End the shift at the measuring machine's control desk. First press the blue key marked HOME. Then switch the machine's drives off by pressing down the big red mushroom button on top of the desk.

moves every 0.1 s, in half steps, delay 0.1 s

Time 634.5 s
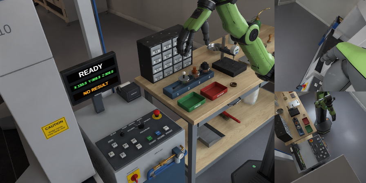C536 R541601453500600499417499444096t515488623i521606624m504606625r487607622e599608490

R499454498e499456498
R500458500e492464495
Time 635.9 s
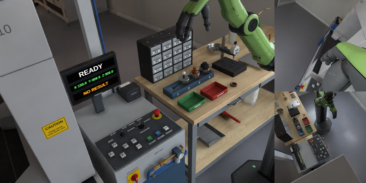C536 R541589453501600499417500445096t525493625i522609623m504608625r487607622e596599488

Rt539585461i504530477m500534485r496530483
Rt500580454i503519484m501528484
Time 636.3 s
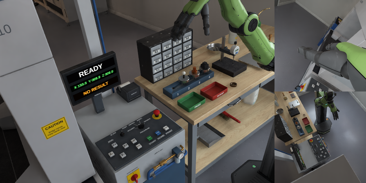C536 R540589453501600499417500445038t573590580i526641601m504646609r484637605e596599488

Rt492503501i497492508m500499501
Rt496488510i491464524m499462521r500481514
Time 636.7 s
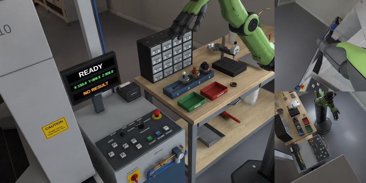C536 R540589453501600499417500444013t557595583i519618618m504626621r483630610e596599488

Rt469457496i499448502m502438454r507424453
Rt476468494i501480497m501479465
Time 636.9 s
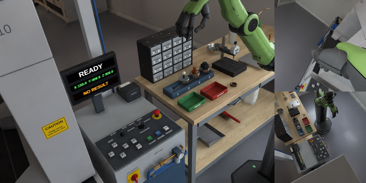C536 R541589453501600499417500444000t542570588i516562628m505553600r488556605e596599488

Rt487484495i500496499
Rt495496497r500499493
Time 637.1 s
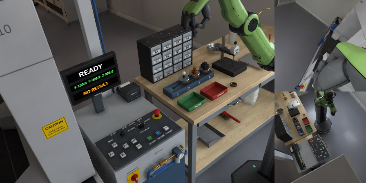C536 R541589453501600499417500444000t528551584i516553626m506544581r490540575e596599488

R496504500t497497498i500497499m501499498r500501495
R473528502500504496500t498498498m501499498
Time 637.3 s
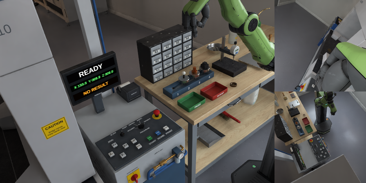C536 R540589453501600499417500444000t524547582i516553626m505544578r490539569e596599488

R444560504501506491500t498498499i501496499m500500497
R427580506500510489500
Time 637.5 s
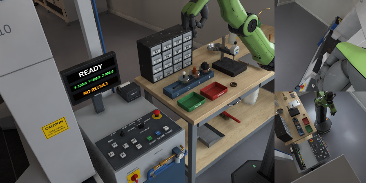C536 R539591453501600499416501445000t522545581i517550625m506543577r490540566e594601488

R426586508501510491500m500501498
R431586511500512494500
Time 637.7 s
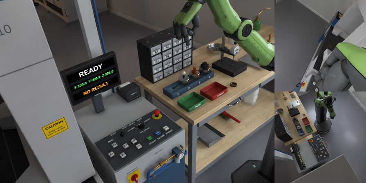C536 R531599454506600500415504448000t521545580i517549625m506543575r490540566e589606487

R438586512500512496500
R444588515501514497500
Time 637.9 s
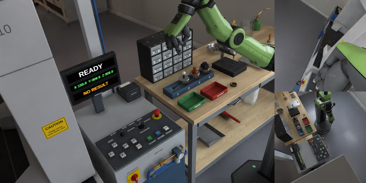C536 R522611455509600499412507453000t521545580i517548625m506544574r490540566e580618486

R444590517502514499500
R448594520500514500500
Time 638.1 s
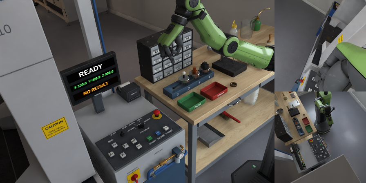C536 R516620457509600499410508457000t521545580i518548625m506544574r490540566e575627486

R455596521501516502500
R462598525501518504500
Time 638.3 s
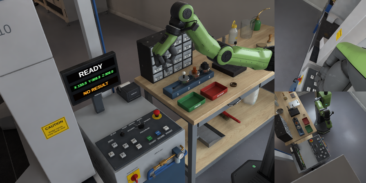C536 R510630459509600499408508463000t521545580i518548625m506544574r490540566e571638486

R469598525501518504500
R474600527502518506500
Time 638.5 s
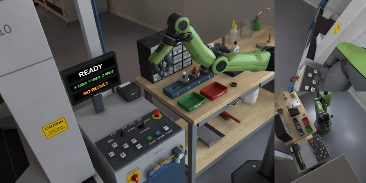C536 R506641461507600499405506469000t521545580i518548625m506544574r490540566e568650487

R479600529502518506500
R483602534501520508500
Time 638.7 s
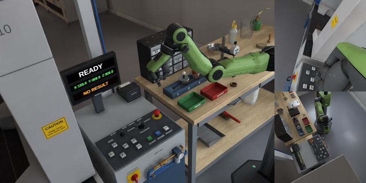C536 R504652464505600499403504475000t521545580i518548625m506544574r490540566e566661489

R485602533501520508500
R489602534502518510500
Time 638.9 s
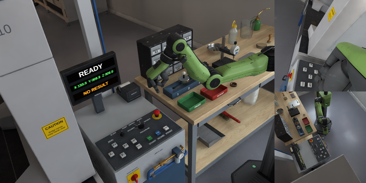C536 R502660467503600499402502481000t521545580i518548625m506544574r490540566e566667491

R494600534502518510500
R496602536502518510500
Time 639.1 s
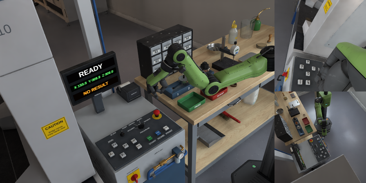C536 R501671470499600499401499488000t521545580i518548625m506544574r490540566e567679494

R499602537502516510500
R500602539500516513500
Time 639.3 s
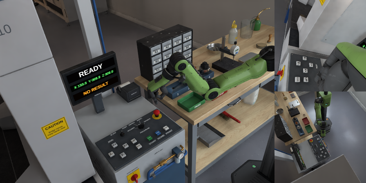C536 R500684475494600500400494496000t521545580i518548625m506544574r490540566e570695502

R501600538499516513500
R503600537499514513500
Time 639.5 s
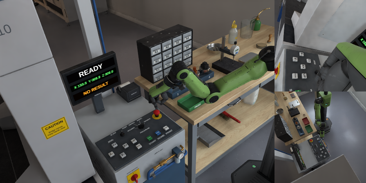C536 R500692478490600500400490500000t521545580i518548625m506544574r490540566e572700505

R503600537499512513500
R506600538498510511500
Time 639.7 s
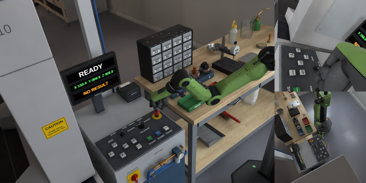C536 R500706483484599501402484507000t521545580i518548625m506544574r490540566e579712515

R507600540496510512500
R507600540494508513500
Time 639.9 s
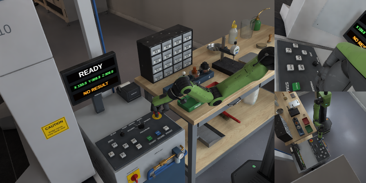C536 R500716487480598500403480511000t521545580i518548625m506544574r490540566e585719522

R508596540493506511500
R507562525
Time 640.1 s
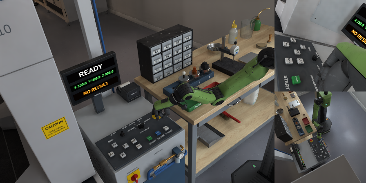C536 R501727492475597499404475514000t521545580i518548625m506544574r490540566e591723529

R504522509
hold
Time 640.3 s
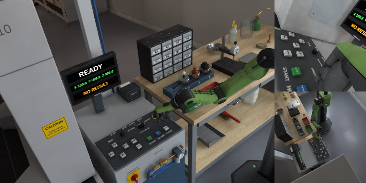C536 R501732494473596498405474515000t521545580i518548625m506544574r490540566e592724531

R499498498500500500500
R497502499
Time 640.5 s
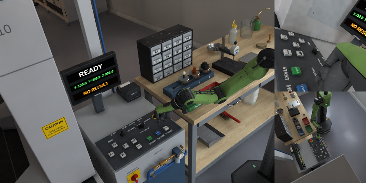C536 R501733494473596498405474515000t521545580i518548625m506544574r490540566e592724531

R487532494500496500500
R478564487500490500500
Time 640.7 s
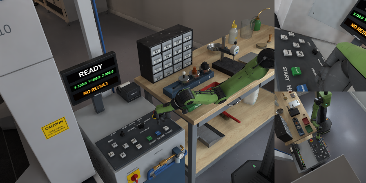C536 R501733494473596498405474515000t521545580i518548625m506544574r490540566e593725531

R482568487500490500500
R492550495
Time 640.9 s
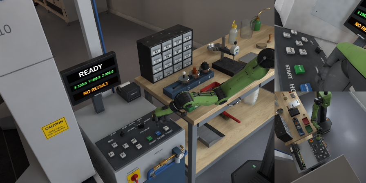C536 R498741492474596497404474511000t521545580i518548625m506544574r490540566e594726529

R500534500500496500500
R503528501
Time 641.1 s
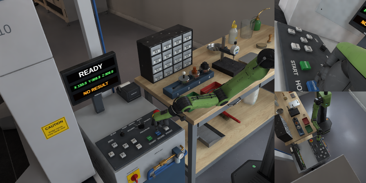C536 R497746492474596496404474509000t521545580i518548625m506544574r490540566e595727529

R502516499
R500508500
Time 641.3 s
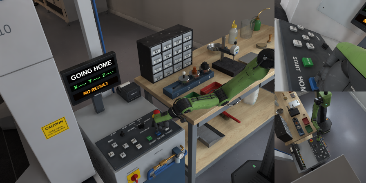C536 R498748492473596496404474508000t521545580i517548625m506544574r490540566e595727530

R500508500500500500500
hold
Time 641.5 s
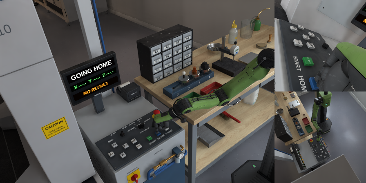C536 R498748492473596496404473508000t521545580i517548625m506544574r490540566e596727530

hold
R499470509504502500500i499500500
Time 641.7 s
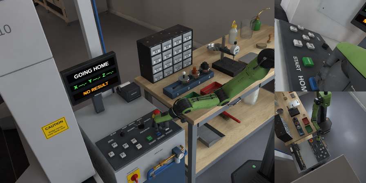C536 R498748492473596495404473508000t521545580i517548625m506544574r490540566e596727530

R499434520508504504500
R495418538508508505500
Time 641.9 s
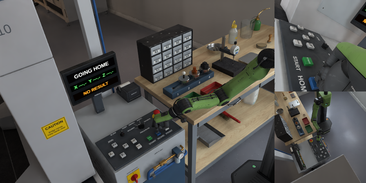C536 R498746493473596497404473508000t521545580i517548625m506544574r490540566e595727530

R497430555508512505500
R495446572508516505500
